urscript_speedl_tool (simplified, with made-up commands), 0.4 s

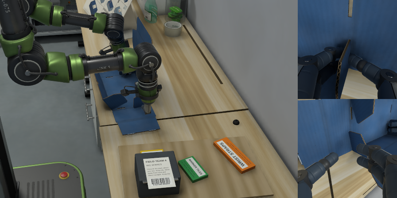R 6 826 1105, -12 79 60, -24 -61 76, 29, tips 0 -23 145, 12 23 147, -12 23 146. L -64 905 1410, 27 95 -14, -23 21 95, 0, tips 0 8 141, 12 -6 143, -12 -6 145. Base. Camera 922, 2 60 80, 100 -3 0

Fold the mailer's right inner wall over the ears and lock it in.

right: speedl(in_tool([0.004, -0.164, -0.004, -0.19, 0.03, 0.03]), a=5)
right: rq_move(196)
right: set_thumb([0.000, 0.000, 0.000])
right: set_index([0.000, 0.000, 0.000])
right: set_middle([0.000, 0.000, 0.000])
left: speedl(in_tool([-0.001, 0.000, 0.001, 0.00, 0.00, 0.00]), a=5)
left: rq_move(255)
left: set_thumb([0.000, 0.000, 0.000])
left: set_index([0.000, 0.000, 0.000])
left: set_middle([0.000, 0.000, 0.000])
set_base([0.000, 0.000, 0.000])
